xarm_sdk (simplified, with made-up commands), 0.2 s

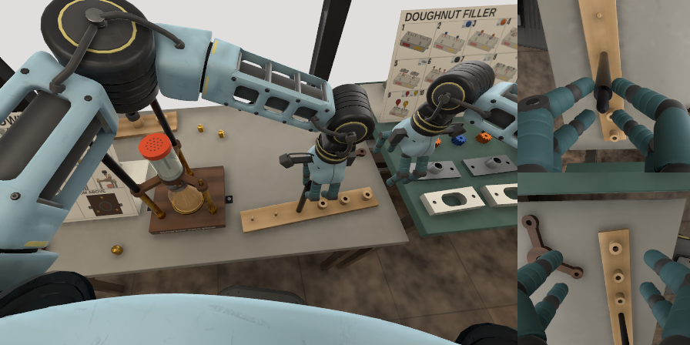R 465 -279 153, 0 0 -100, -98 -20 0, 75, tips 19 -46 131, 19 45 131, -19 46 131, -19 -46 131. L 382 -96 153, 0 0 -100, 99 17 0, 15, tips 18 15 131, 19 -16 131, -19 -16 131, -19 17 132. Base. Camera 122 5 619, 52 6 -85, 11 -99 0
right.set_servo_cartesian([464.6, -279.1, 153.1, -179.8, 0.1, -78.7])
right.set_gripper_position(569)
right.move_thumb(18.8, -45.6, 130.6)
right.move_index(18.6, 45.3, 131.0)
right.move_middle(-18.6, 45.7, 131.2)
right.move_ring(-18.6, -45.6, 130.8)
left.set_servo_cartesian([381.8, -95.5, 153.2, -180.0, 0.0, 99.8])
left.set_gripper_position(113)
left.move_thumb(18.2, 14.8, 131.1)
left.move_index(18.6, -16.2, 131.3)
left.move_middle(-18.6, -16.3, 131.3)
left.move_ring(-18.6, 16.5, 131.5)
base.move(0.0, 0.0, 0.0)

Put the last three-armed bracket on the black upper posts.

right.set_servo_cartesian([464.6, -279.3, 153.0, -179.8, 0.0, -78.7])
right.set_gripper_position(567)
right.move_thumb(18.5, -45.9, 130.5)
right.move_index(18.6, 45.9, 130.9)
right.move_middle(-18.6, 45.5, 131.2)
right.move_ring(-18.6, -45.2, 130.8)
left.set_servo_cartesian([381.7, -95.7, 152.3, -180.0, 0.1, 99.8])
left.set_gripper_position(0)
left.move_thumb(18.2, 12.8, 131.1)
left.move_index(18.6, -13.2, 130.3)
left.move_middle(-18.6, -13.3, 130.3)
left.move_ring(-18.6, 12.5, 130.5)
